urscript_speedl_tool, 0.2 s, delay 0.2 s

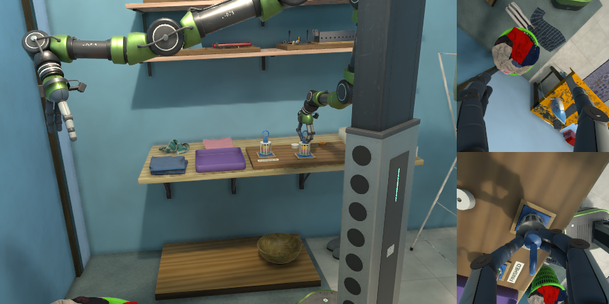R 380 554 1899, 0 100 -1, 55 -1 -84, 22, tips 0 -22 145, 12 17 147, -12 17 147. L -471 243 1011, 0 100 0, 66 0 -75, 126, tips 0 75 145, 12 -74 147, -12 -74 147. Base. Camera 676, -1 30 95, 100 4 0

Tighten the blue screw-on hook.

speedl(in_tool([-0.002, 0.000, 0.000, 0.00, -0.02, -0.01]), a=5) # right
rq_move(199) # right
set_thumb([0.000, 0.009, -0.002]) # right
set_index([0.000, 0.005, 0.000]) # right
set_middle([0.000, 0.005, 0.000]) # right
speedl(in_tool([0.000, 0.000, 0.000, 0.00, 0.00, 0.00]), a=5) # left
rq_move(0) # left
set_thumb([0.000, 0.000, 0.000]) # left
set_index([0.000, 0.000, 0.000]) # left
set_middle([0.000, 0.000, 0.000]) # left
set_base([0.000, 0.000, 0.00])
